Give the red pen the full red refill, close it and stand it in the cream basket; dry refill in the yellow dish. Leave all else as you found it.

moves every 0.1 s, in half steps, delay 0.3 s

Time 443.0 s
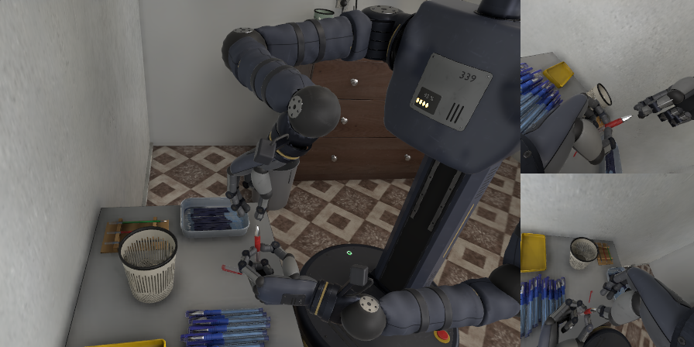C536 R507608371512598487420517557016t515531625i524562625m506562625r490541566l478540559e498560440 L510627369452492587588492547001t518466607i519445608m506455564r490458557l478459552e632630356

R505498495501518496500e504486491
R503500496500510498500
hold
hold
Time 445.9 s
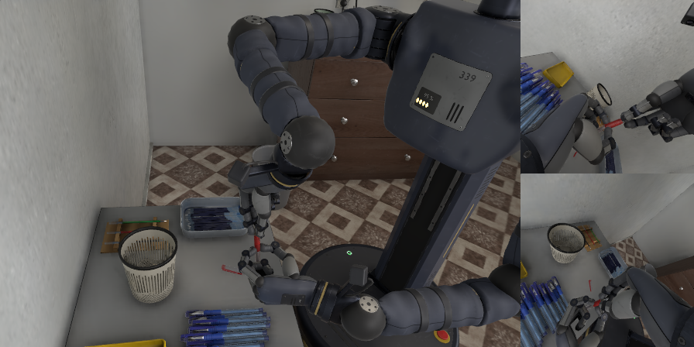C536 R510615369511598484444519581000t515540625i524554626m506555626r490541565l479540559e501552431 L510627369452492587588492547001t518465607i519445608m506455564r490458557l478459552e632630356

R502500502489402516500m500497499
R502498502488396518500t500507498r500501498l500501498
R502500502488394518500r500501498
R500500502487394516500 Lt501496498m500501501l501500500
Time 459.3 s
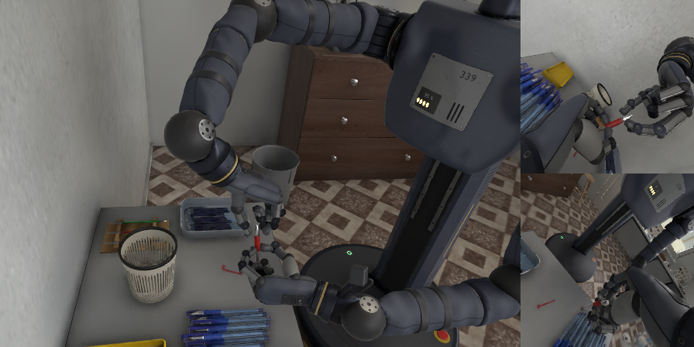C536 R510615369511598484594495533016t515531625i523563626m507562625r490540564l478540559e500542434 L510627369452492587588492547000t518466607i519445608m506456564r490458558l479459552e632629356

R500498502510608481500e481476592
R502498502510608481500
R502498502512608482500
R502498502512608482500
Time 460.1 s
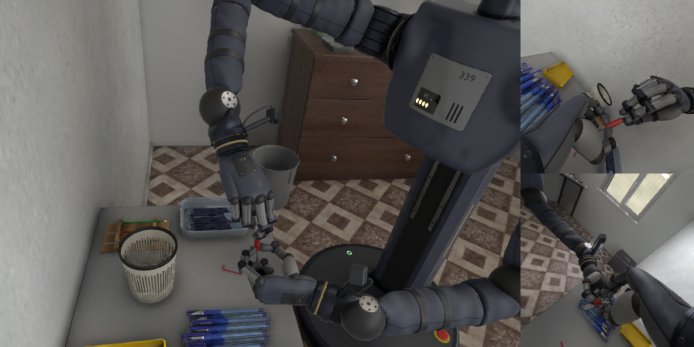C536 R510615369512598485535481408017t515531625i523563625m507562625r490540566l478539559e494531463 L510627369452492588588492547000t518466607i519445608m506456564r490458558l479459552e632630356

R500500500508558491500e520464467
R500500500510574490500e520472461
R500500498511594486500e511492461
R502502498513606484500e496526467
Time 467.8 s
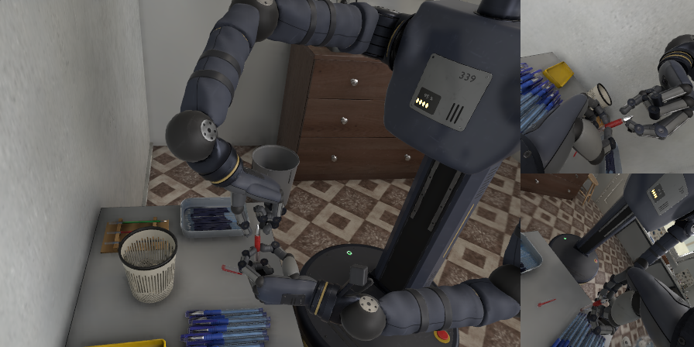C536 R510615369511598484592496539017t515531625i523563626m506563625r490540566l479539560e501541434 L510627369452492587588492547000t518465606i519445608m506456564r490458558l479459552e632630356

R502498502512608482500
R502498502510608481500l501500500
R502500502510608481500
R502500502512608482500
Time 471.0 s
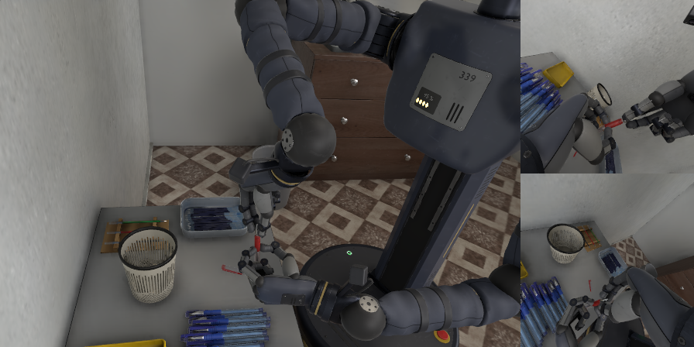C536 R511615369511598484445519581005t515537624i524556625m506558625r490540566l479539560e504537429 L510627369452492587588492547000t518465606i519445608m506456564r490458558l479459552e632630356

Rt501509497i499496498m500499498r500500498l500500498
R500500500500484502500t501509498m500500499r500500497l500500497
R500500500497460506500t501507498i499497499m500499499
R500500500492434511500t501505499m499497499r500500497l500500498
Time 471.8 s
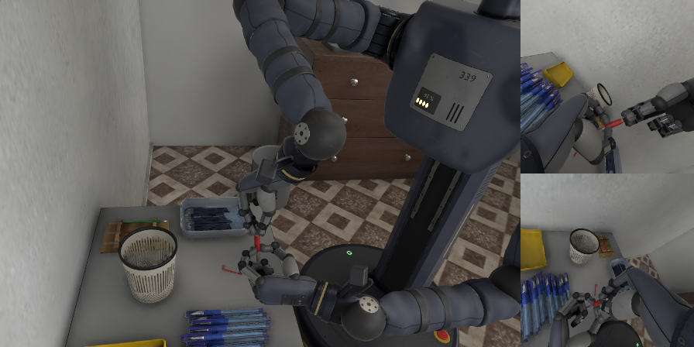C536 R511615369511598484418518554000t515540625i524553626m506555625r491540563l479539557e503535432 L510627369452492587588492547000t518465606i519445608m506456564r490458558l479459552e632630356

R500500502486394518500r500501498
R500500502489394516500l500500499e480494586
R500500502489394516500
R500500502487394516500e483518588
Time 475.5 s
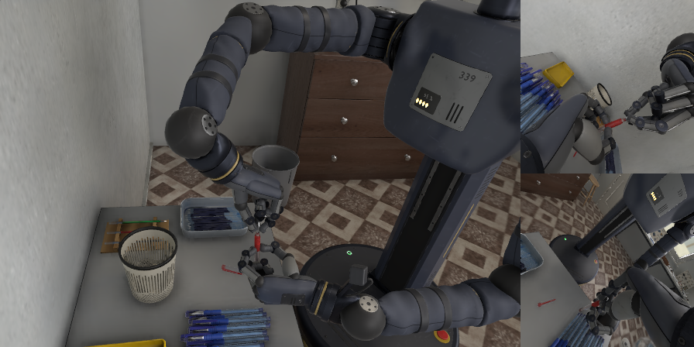C536 R510614369511598484591497542000t515540624i524551626m506555625r490542559l478540554e499549437 L510627369452492587588492547000t518465606i519445608m506456564r490458558l479459552e632630356

Re505552505
Re508550501
Re511548498
Re511542496
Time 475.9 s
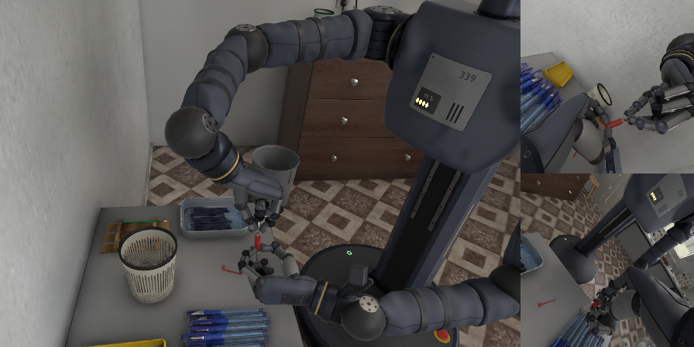C536 R510613369511598484591497542000t515540624i524551626m506555625r490542559l478540554e498559438 L510627369452492587588492547000t518465606i519445608m506456564r490458558l479459552e632630356

R500494500
R500486502
R499476504
R499472506
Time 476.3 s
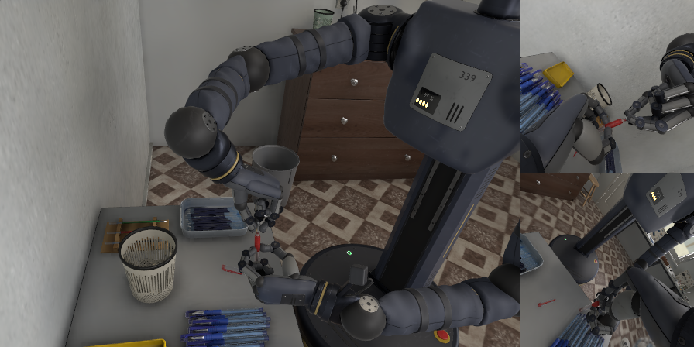C536 R510614369511598484591497542000t515540624i524551626m506555625r490542559l478540554e500570438 L510627369452492587588492547000t518465606i519445608m506456564r490458558l479459552e632630356

R500476512502510500500
R503488519504522499500
R507508530507538495500 L500500500502500498500
R509526538509552494500 L498500498503502496500e501494484
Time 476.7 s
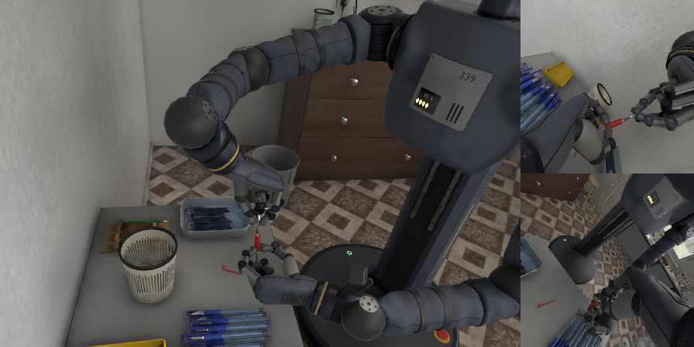C536 R509609370511598484591497542000t515540624i524551626m506555625r490542559l478540554e500568439 L510627369452492588588492547000t518465606i519445608m506456564r490458558l479459552e632630356

R512538543511562494500 L499500494503502494500e500492476
R512544543511570494500 L498500489503502494500
R513548541511574496500 L498500489505504493500
R511552541509576496500 L498500489505504493500
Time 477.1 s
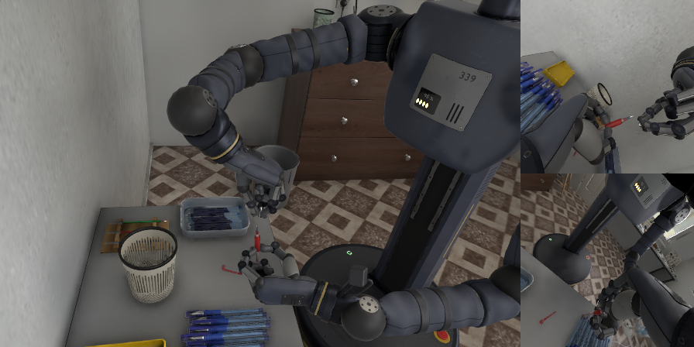C536 R511610376509599486598493516000t515540624i524551626m506555625r490542559l478540554e497572450 L510627369453492588588490547000t518465606i519445608m506456564r490458558l479459552e632629354

R509556536509576496500 L500502488506504491500
R508558532509576498500 L498500487506504491500
R507562526509576498500 L498500487503504493500
R506566523508576500500 L498502487503504493500
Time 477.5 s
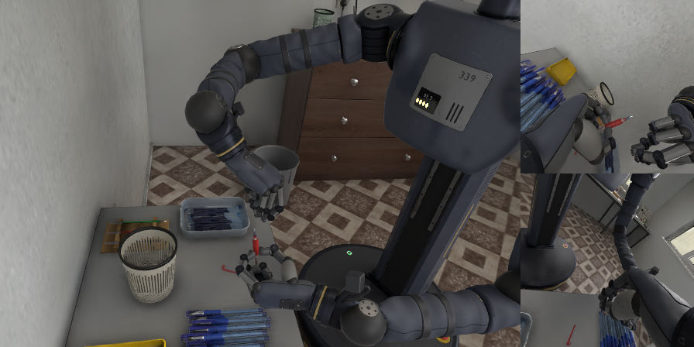C536 R513621385506599491592491462000t515540624i524551626m506555625r490542559l478540554e497578473 L510627366454491588588484544000t518465606i519445608m506456564r490458558l479459552e631628350

R502566521508574501500 L498502487506504491500
R501562514508570501500 L498500489506504491500
R502546509504550501500 L500500492503502494500
R502528502502530500500e518528514 L499500494503502496500
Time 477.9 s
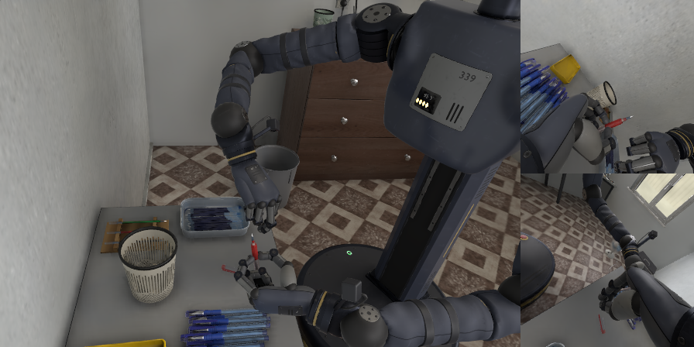C536 R514634391503600495556494417000t515540624i524551626m506555625r490542559l478540554e500581490 L509628364456491589588477541000t518465606i519445608m506456564r490458558l479459552e630626346

R502522500502522502500e535558511 L499500496503502496500
R502522500502520502500e561594509 L499500496
R500522502502520502500e578606506 L501502496501502496500
R497528506502522502500e579594501 L501500494503502494500
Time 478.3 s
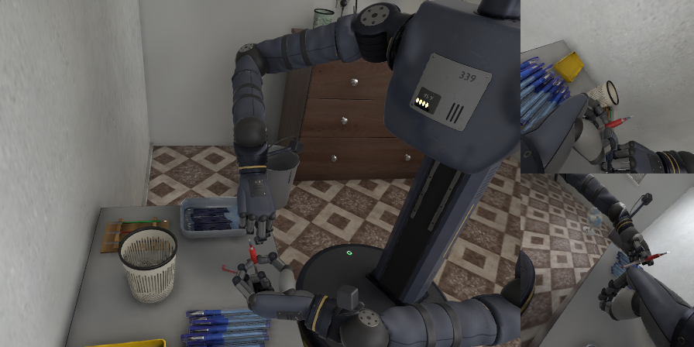C536 R515644394502600498520498402000t515540624i524551626m506555625r490542559l478540554e504585496 L509628362458490590588472538000t518465606i519445608m506456564r490458558l479459552e630625344

R497534504504522503500e574578496 L500500492503502494500
R500534502502514500500e558556493 L499500494503502496500
R502528500502506500500e538534495 L499500496503502496500
R500524500e523520496 L498500498
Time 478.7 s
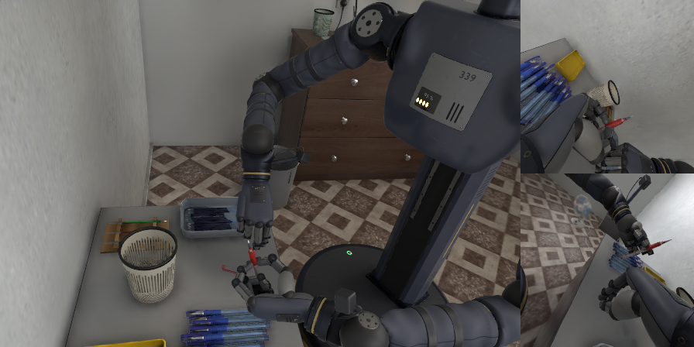C536 R515650394500600499504499400000t515540624i524551626m506555625r490542559l478540554e519605498 L509628361459489590588468536000t518465606i519445608m506456564r490458558l479459552e629624342

R500520500e519516495
R500514500e517514497
R500508500e515514497
R500504500e511508498
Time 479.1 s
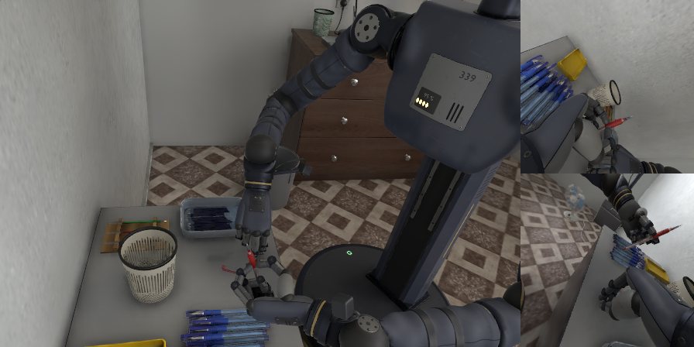C536 R515656395500600500497500400000t515540624i524551626m506555625r490542559l478540554e528614496 L509628360460489591587465535000t518465606i519445608m506456564r490458558l479459552e628623341

hold
hold
hold
hold
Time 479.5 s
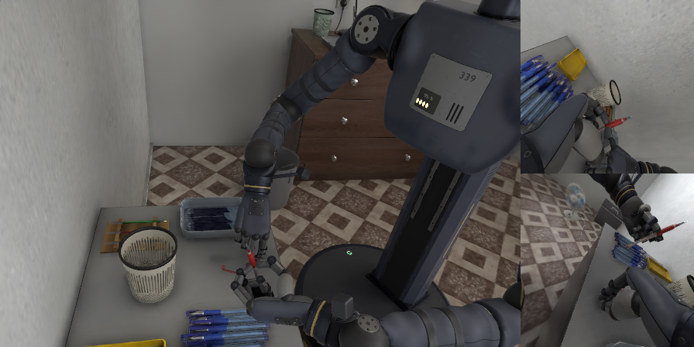C536 R514658395500600500498500400000t515540624i524551626m506555625r490542559l478540554e531616495 L509628360460489591587465535000t518465606i519445608m506456564r490458558l479459552e628623341

Rt500503498i499499499m500499499
Rt500497500i501508501m500503500r500499503l501499502
Rt500492500i500509499m500507500r500498504l501499504
Rt500491501i501513501m500508501r500498504l500499503
Ri500510500r500499503
Rt500495500i500508500l500500502
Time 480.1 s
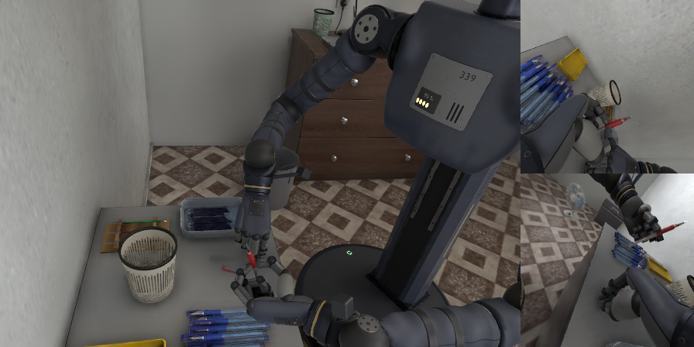C536 R514658395500600500498500400000t515540624i524553626m506556625r490541560l478540554e531616495 L509628360460489591587465535000t518465606i519445608m506456564r490458558l479459552e628623341

Rt500496500r500500502
Ri500501500
R500498500i500498500r500501501l500500501
R500492500i500499500m501500500e509508498
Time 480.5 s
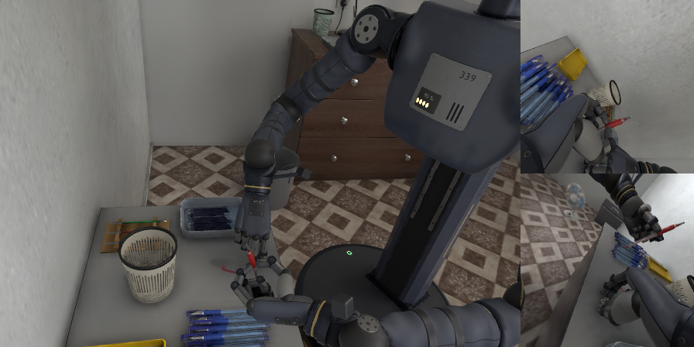C536 R514658395500600500498500400017t515532624i524564625m506564626r491540564l478539557e531616495 L509628360460489591587465535000t518465606i519445608m506456564r490458558l479459552e628623341

R500480500t500501500i500499500e516514493
R502470500i500498500e518514489
R500462500e517514485
R500456500e515516483
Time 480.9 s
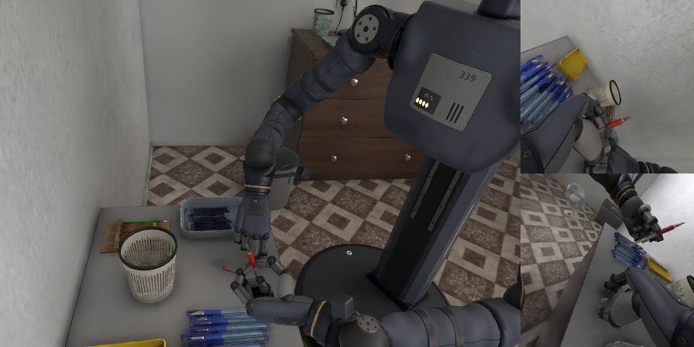C536 R514657395500600500498500400020t515529624i524565625m506564626r491540566l478539559e532617495 L509628360460489591587465535000t518465606i519445608m506456564r490458558l479459552e628623341

R500462500e512514482
R500474500500500500500e509510485
R500486500e506506491
hold
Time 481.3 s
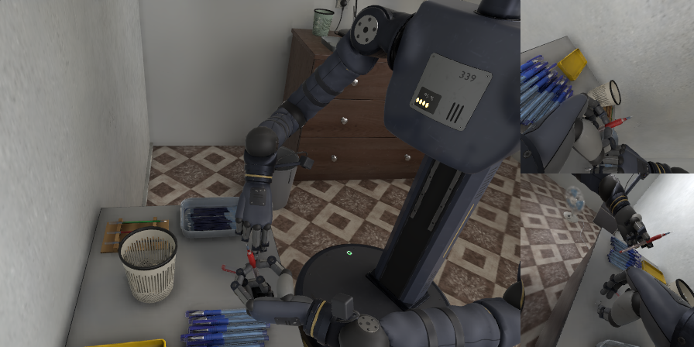C536 R515650395500600500498500400018t515530624i524563625m507564625r491540566l478539559e536620492 L509628360460489591587465535000t518465606i519445608m506456564r490458558l479459552e628623341

hold
hold
Rt500498500i500504501m499498499
Rt500488502i499516503m498489490
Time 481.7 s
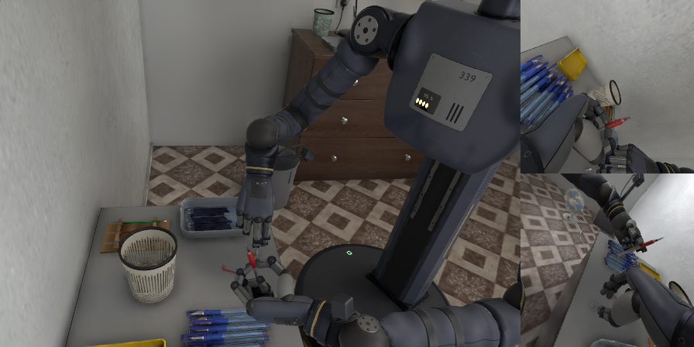C536 R514646395500600500498500400018t515530624i524563625m507564625r491540566l478539559e537621490 L509628360460489591587465535000t518465606i519445608m506456564r490458558l479459552e628623341

Rt499473502i496530502m498479472
Rt500464499i493534498m500482458
Rt500469496i493526495m501492463
Rt501482496i495514496m501499480
hold
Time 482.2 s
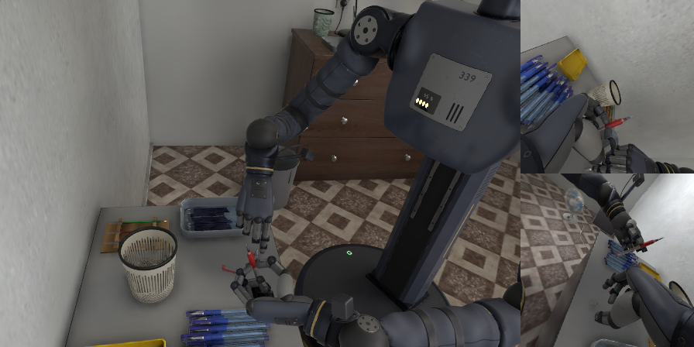C536 R514646395500600500498500400039t514512627i522586629m505546606r491540566l478539559e537621490 L509628360460489591587465535000t518465606i519445608m506456564r490458558l479459552e628623341

Rm500501496
Rt500499500
hold
hold
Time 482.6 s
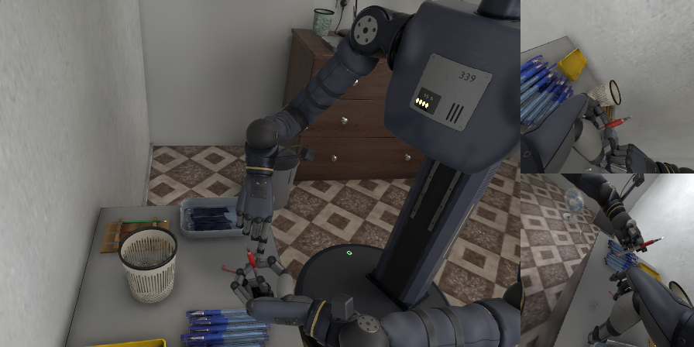C536 R514646395500600500498500400071t515488623i516606624m506542577r491540566l478539559e537621490 L509628360460489591587465535000t518465606i519445608m506456564r490458558l479459552e628623341

R498498500500500498500t500505501i500498500 L500500502500502500500
R496496501499498494500t500516502i500490502 L499498506
R493492505498496487500t500516501i500488501 L498496510498504500500
R491490506499494484500t500513500i500484501 L498496512496506499500
R488488508499494482500t500511500i500487500 L497494514496508499500
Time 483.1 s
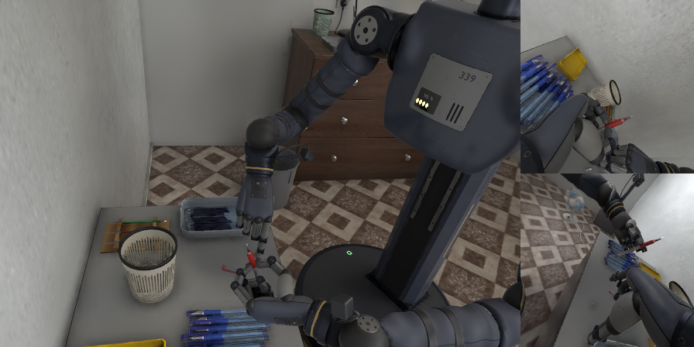C536 R514646395501600500498500400071t515489623i515605624m506544574r491540566l478539559e537621490 L509628360460489591587465534000t518465606i519445608m506456564r490458558l479459552e628623341

R486488508499494482500t500514500i500487500 L499494514498508500500
R487488506498494479500t500516500i500488500 L499494516498508500500
R487486506498494477500t500512500i500488500 L497494518498508500500
R485482505496494477500t500509500i500488500 L497494518496508501500
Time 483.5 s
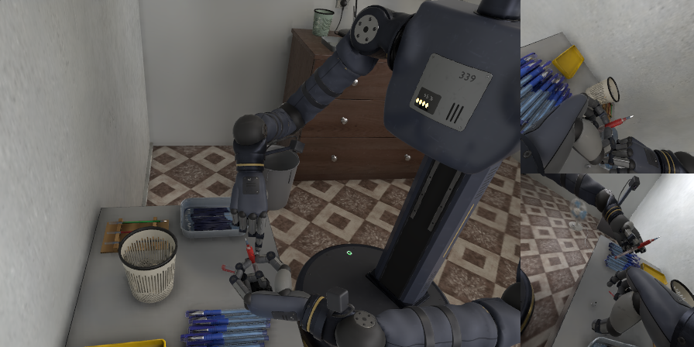C536 R513644396512599500501500400044t515507624i515587625m506544574r491540566l478539559e534620489 L508627362464491593589466531000t518465606i519445608m506456564r490458558l479459552e627623340

R485480503496494477500t500508500i500488500 L497494518496508501500
R486480501496492477500t500509500i500489500 L497494518496508499500
R484478501497492475500t500504499i500495499 L497496518496508499500
R482476499497494475500t501518494i502482494m500500498r499500498l501500498 L497494516498510500500
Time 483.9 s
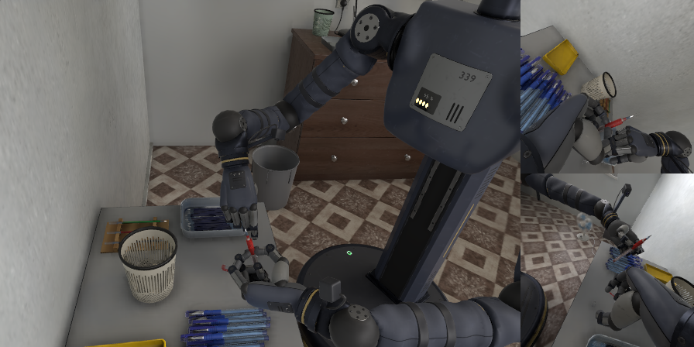C536 R510641397528596499506497400021t515522625i516573625m506544574r491540566l478539559e530618487 L508626366469493595590466527000t518465606i519445608m506456564r490458558l479459552e625622339

R484476499496494477500t500501499i500497499m501500500r499500500l501500500 L497494516498510500500
R484474497496494477500t501514496i502486496m500500498r500500499l500500499 L499494518496508499500
R485472495496494477500t503522490i504479489m500500497r500500497l500500498 L498494520496508501500
R483472493494494477500t500497501i499503501m500500501r500500501l500500501 L497492518498508502500
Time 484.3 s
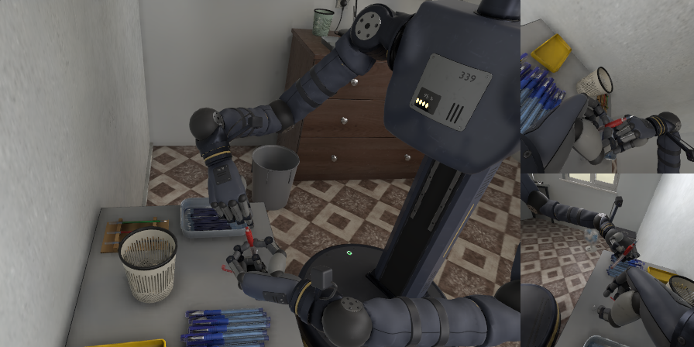C536 R507635397545589498510492401004t515532623i516560624m506544574r490540565l479539559e526616483 L508625370476495597592467521000t518465606i519445608m506456564r490458558l479459552e622621339

R483472493494494477500t500499501i499502501m500500497r500501498l500501498 L497494518498508500500
R483470493494494477500t499490503i498511504m500500502r500500502l500500502 L497494518496508499500
R485468491494494477500m500500502r500500502 L497494518496508499500
R486468489494494477500m500500502r500500502 L497494518496508499500
